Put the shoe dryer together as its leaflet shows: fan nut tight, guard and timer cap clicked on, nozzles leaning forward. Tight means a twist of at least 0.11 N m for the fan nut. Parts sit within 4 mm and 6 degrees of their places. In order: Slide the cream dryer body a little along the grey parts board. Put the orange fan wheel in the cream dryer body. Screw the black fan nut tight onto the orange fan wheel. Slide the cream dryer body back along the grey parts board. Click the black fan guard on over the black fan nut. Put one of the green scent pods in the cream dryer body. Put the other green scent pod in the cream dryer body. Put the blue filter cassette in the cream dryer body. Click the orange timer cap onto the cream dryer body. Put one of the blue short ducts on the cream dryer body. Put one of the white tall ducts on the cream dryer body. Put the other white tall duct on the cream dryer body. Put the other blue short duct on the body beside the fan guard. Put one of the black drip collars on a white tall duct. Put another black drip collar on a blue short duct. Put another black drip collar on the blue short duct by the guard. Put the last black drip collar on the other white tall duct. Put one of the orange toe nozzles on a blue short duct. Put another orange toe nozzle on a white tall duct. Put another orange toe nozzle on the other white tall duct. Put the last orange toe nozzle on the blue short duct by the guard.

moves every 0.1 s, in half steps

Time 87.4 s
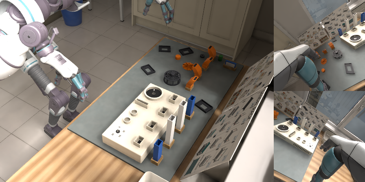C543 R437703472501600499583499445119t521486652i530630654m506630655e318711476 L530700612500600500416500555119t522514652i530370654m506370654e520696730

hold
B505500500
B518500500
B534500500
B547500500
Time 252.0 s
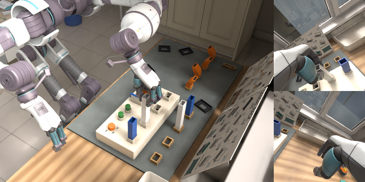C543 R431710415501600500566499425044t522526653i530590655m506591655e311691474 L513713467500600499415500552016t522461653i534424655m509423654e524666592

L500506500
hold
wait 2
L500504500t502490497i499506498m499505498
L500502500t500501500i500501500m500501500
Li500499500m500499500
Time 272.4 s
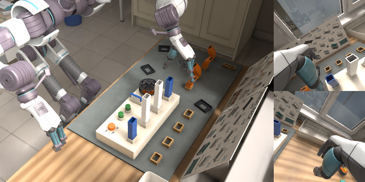C543 R431710415501600500566499425044t522526653i530590655m506591655e311692474 L550712508493599493419498559083t521513652i522373654m508447597e549673642

Lm500499496
hold
hold
L508492502496504503500t500493502i500502501
L519486503493506505500t500490502i499505502
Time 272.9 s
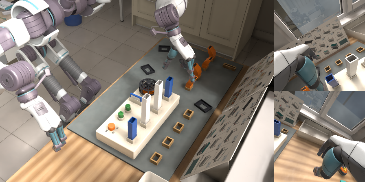C543 R431710415501600500566499425044t522526653i530590655m506591655e311692474 L550711508492599492420498560084t521513652i522371653m508446593e549673643

L540492504490508506500t500487501i499508501
L557504506488510510500t500488500i500510501
L577522507485514513500t500491499i500510500e512546539
L588538508483514512500t500497500i500507499e511552541
L589556509483514512500t500497500i500502499e509562536
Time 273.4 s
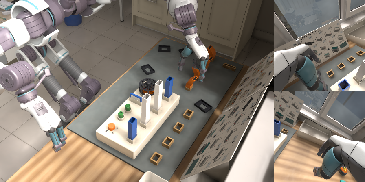C543 R431710415501600500566499425044t522526653i530590655m506591655e311692474 L566714509482597483427499568059t521496653i521387655m508446593e551682651

L583568508485512513500t500492500i500502500m500500499e506568523
L573580505485512513500t500499500i500501500m501500500e504570520
L563588504487510512500t500499500
L551594505489508508500t500493500i500510500m500500498
L540596504492506507500t500501500i500501500m500500501
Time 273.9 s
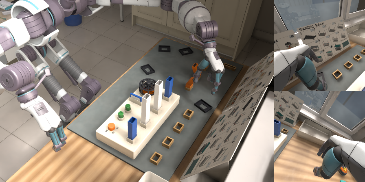C543 R431710415501600500566499425044t522526653i530590655m506591655e311692474 L583734511470592475434499575053t521492653i521390655m509446592e552699655

L528594503493504505500t500499500i500501500m500500501e496554504
L518584500496504504500t500505500i500497500
L509568500497502501500
L502554501
L500528500498500499500
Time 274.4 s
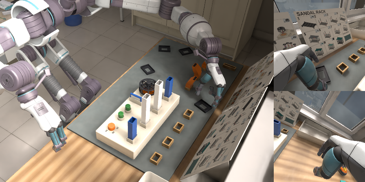C543 R431710415501600500566499425044t522526653i530590655m506591655e311692474 L588754511467590473437500577054t522493653i521391655m509446593e551711655

hold
hold
hold
L500514500
L502528501499500502500
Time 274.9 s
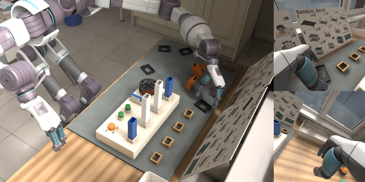C543 R431710415501600500566499425044t522526653i530590655m506591655e311692474 L587755511467590472437501577055t522494653i521391655m509446593e551712655

L502534501
L500526500
L498514499
hold
hold
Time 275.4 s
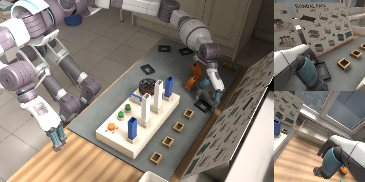C543 R431710415501600500567499425044t522526653i530590655m506591655e311692474 L588761511466590472437500577055t522494653i521391655m509446593e550715655

hold
Lt500498500
Lt500495500i500504500
L500502500
hold
Lt500495500i500504500
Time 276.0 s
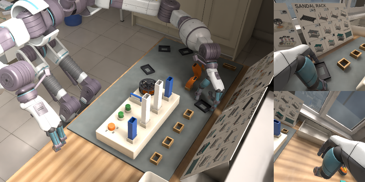C543 R431710415501600500566499425044t522526653i530590655m506591655e311692474 L588761511466590472437500577051t522491653i521394655m509446593e550715655

hold
Li500504500
Lt499495500i500504500
Li500504500
Lt499495500i500504500
Lt499498500i500502500
Lt500493500i501506500m500500497
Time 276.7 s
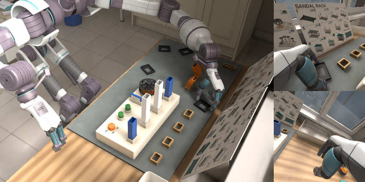C543 R431710415501600500566499425044t522526653i530590655m506591655e311692474 L588761511466590472437500577046t522488653i521398655m509446593e550715655

Lt500488499i501510499m500501496
Lt500487499i501511499
Lt500486499i501512499m500500496
Lt500486499m500500496
Li501512499m500500496
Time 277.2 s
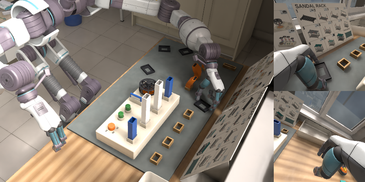C543 R431710415501600500566499425044t522526653i530590655m506591655e311692474 L588761511466590472437500577043t522487653i522400655m509446587e550715655

Lm500500496
hold
L500500500m500500496
L500488500e503486504
L501470498500502500500t500488499i501511499m500499497
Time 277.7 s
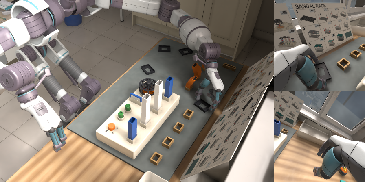C543 R431710415500600500566499425044t522526653i530590655m506591655e311692474 L588760511466590472437500577043t522487653i521400655m509446581e550714655

L499444497500506500500m500499498
L495430497501508498500m500499498
L487414494501512498500m500499498
L479402489503518499500m500499499e504454475
L470398485505522498500e502446470
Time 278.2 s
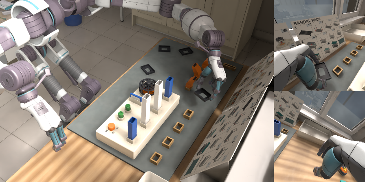C543 R431710415500600500566499425044t522526653i530590655m506591655e311692474 L584739510464590477446500584044t522487653i521400654m509444578e551706652

L462398481505526498500e500446460
L453406477505530498500e496454449
L446410473506532496500e493456443
L439418470506534496500e489454441
L435426470506536496500
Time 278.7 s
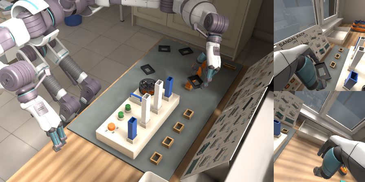C543 R431710415500600500566499425044t522526653i530590655m506591655e311692474 L571716504462592492471497596044t522487653i521400654m509444579e550694640

L433436469506536496500
L431444468506536496500
L431450468504538496500
L428456469504538496500
L428462469504536496500e473466437
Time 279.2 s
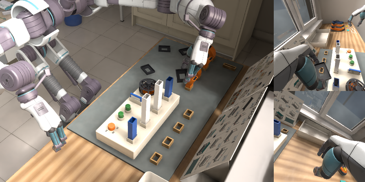C543 R431710415500600500566499425044t522526653i530590655m506591655e311692474 L554704497466594507501493600044t522487653i521400654m509444579e545686623

L428468469504536493500
L432474471504536493500
L432480471503538495500
L434486471503538495500
L437492473503536495500
